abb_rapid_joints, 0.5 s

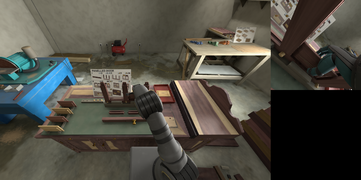R joints -37 44 -24 90 11 14 14, 595 158 158, 0 0 -100, 100 1 0, 40, tips 13 13 105, 20 65 105, 5 66 105. Torso joints 581. Base. Head 0 45. Camera 21 160 806, 71 0 -71, 0 -100 0
MoveAbsJ [-36.8,43.9,-24.2,90.3,10.7,13.8,13.9], vmax, fine, tool0;
g_MoveTo 39.8;
Set_thumb [12.7,12.9,104.7];
Set_index [19.8,65.2,105.3];
Set_middle [5.5,65.5,105.0];
Set_torso [581.4];
Set_base [0.0,0.0,0.0];
Set_head [0.1,45.0];

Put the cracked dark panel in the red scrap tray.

MoveAbsJ [-36.3,43.9,-23.9,90.6,10.8,13.3,13.7], vmax, fine, tool0;
g_MoveTo 40.1;
Set_thumb [12.4,12.6,104.8];
Set_index [20.3,64.9,104.9];
Set_middle [4.8,64.7,105.0];
